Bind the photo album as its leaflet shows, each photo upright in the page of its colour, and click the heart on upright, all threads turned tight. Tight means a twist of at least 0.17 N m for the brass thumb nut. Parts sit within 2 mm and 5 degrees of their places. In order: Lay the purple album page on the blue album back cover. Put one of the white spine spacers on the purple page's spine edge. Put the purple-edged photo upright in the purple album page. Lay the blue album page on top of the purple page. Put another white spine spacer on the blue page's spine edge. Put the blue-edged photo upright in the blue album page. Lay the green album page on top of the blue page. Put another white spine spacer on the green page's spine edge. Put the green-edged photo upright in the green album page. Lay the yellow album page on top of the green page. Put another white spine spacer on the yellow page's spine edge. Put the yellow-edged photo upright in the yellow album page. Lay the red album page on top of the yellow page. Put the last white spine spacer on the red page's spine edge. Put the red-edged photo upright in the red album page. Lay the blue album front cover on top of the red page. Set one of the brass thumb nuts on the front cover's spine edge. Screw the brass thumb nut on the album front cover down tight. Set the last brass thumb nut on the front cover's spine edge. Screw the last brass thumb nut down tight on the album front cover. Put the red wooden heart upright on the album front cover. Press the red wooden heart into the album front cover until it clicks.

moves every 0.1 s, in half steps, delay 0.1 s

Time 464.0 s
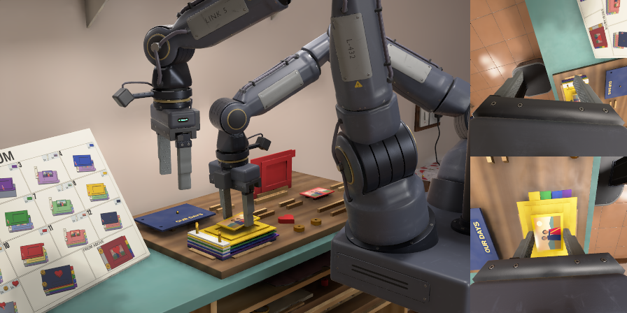C514 R501614570506600506570500429054e562520595 L474574514499600500460500592096e540482486

hold
R500504500500502500500
R500508500
R500508498
R500506498
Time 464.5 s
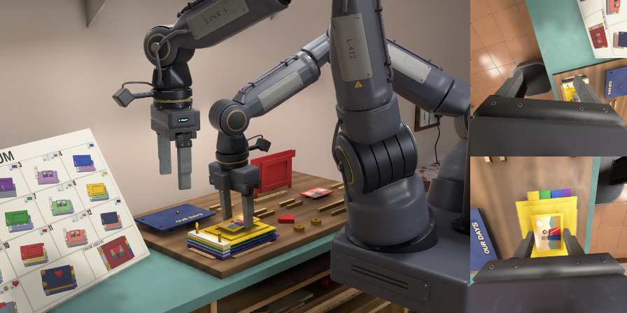C514 R501614570506600506570500428054e561520594 L474574514499600500460500592096e540482486

R500506498
R502504498
R502502498
R502500498500500500510
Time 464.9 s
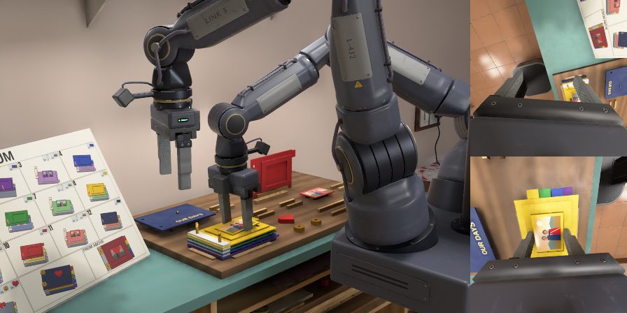C514 R500616569506600506570500428054e560521594 L474574514499600500460500592096e540482486

R502498500500500500509
hold
R502500500
hold
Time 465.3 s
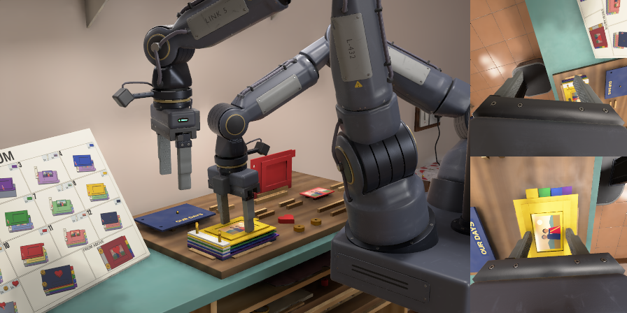C514 R500616569507600506570500429064e560522594 L474574514499600500460500592096e540482486

hold
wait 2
R507478505
R514456510500500500460
R519428524500500502460
